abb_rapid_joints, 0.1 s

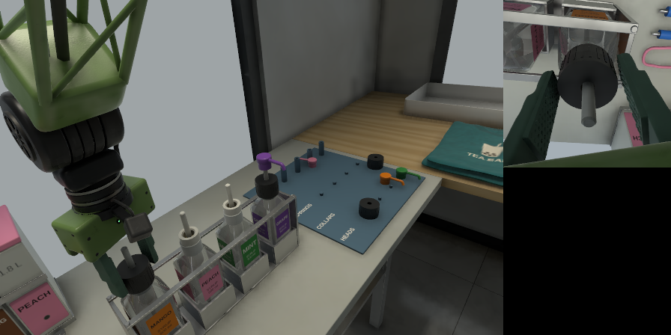R joints -19 34 99 0 47 165, 810 267 170, 0 0 -100, -56 83 0, 54. Torso joints 543. Base. Camera 440 238 500, 78 -39 -49, -51 -85 -13
MoveAbsJ [-19.5,34.3,98.5,0.4,47.2,164.9], vmax, fine, tool0;
g_MoveTo 53.8;
Set_torso [543.0];
Set_base [0.0,0.0,0.0];

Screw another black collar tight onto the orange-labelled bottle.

MoveAbsJ [-19.5,34.3,98.5,0.3,47.3,146.0], vmax, fine, tool0;
Set_base [0.0,-0.1,0.0];
